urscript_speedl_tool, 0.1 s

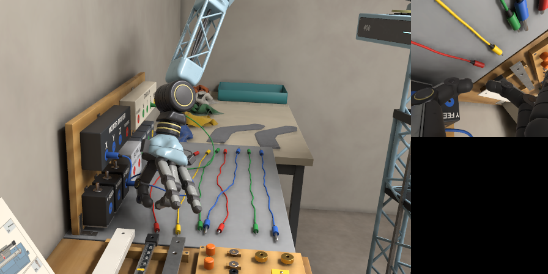R -108 472 926, -14 86 -49, 65 -29 -70, 23, tips 0 -25 158, 30 125 157, 0 22 160, -30 124 157. Base. Camera 529, 1 30 95, 100 -4 0

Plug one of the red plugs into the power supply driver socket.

speedl(in_tool([0.008, -0.004, -0.008, -0.12, 0.26, -0.63]), a=5)
rq_move(216)
set_thumb([0.000, 0.000, 0.000])
set_index([0.000, 0.000, 0.000])
set_middle([0.000, 0.000, 0.000])
set_ring([0.000, 0.000, 0.000])
set_base([0.000, 0.000, 0.00])
